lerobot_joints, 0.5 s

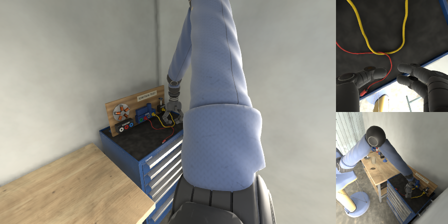R joints -19 137 -47 100 -14 34 -108, 447 -897 62, 1 -1 -100, -76 -65 0, 24, tips 0 -24 159, 15 22 160, -15 22 160. Torso joints 718. Base. Head -64 27. Camera 94 -92 603, 39 -80 -46, -90 -44 0
{"j1.pos": -19.0, "j2.pos": 137.3, "j3.pos": -46.7, "j4.pos": 99.8, "j5.pos": -14.0, "j6.pos": 33.7, "j7.pos": -108.0, "grip.pos": 15, "thumb_x.pos": 0.0, "thumb_y.pos": -23.9, "thumb_z.pos": 158.7, "index_x.pos": 15.2, "index_y.pos": 22.1, "index_z.pos": 160.2, "middle_x.pos": -15.2, "middle_y.pos": 22.2, "middle_z.pos": 160.1, "t1.pos": 717.9, "forward.pos": 0.0, "left.pos": 0.0, "turn_left.pos": 0.0, "pan.pos": -63.8, "tilt.pos": 26.9}

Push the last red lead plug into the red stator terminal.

{"j1.pos": -23.0, "j2.pos": 134.6, "j3.pos": -45.3, "j4.pos": 99.7, "j5.pos": -12.2, "j6.pos": 29.6, "j7.pos": -112.9, "grip.pos": 15, "thumb_x.pos": 0.0, "thumb_y.pos": -23.6, "thumb_z.pos": 159.0, "index_x.pos": 15.2, "index_y.pos": 22.8, "index_z.pos": 160.0, "middle_x.pos": -15.2, "middle_y.pos": 22.7, "middle_z.pos": 160.2, "t1.pos": 717.9, "forward.pos": -0.1, "left.pos": 0.1, "turn_left.pos": 0.0, "pan.pos": -63.7, "tilt.pos": 27.0}
